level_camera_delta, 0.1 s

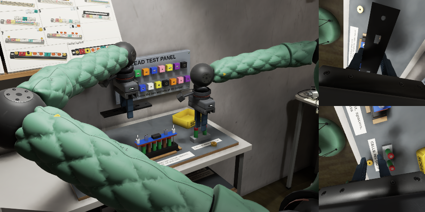R 147 547 1093, 0 100 -1, -49 0 87, 27. L -127 446 1015, 0 100 0, -49 0 87, 41. Camera 656, -1 39 92, 100 3 0

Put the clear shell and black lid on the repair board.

R450477494500500500500 L452501487500500500496
